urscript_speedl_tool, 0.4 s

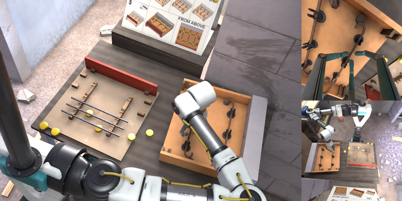R 231 1163 678, 3 99 12, -95 0 30, 23, tips 0 -18 200, 16 9 199, -16 9 199. Base. Camera 1243, 5 82 57, 100 -6 0

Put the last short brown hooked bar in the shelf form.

speedl(in_tool([-0.155, -0.001, 0.008, 0.00, 0.00, 0.00]), a=5)
rq_move(219)
set_thumb([0.000, 0.000, 0.000])
set_index([0.000, 0.000, 0.000])
set_middle([0.000, 0.000, 0.000])
set_base([0.000, 0.000, 0.000])
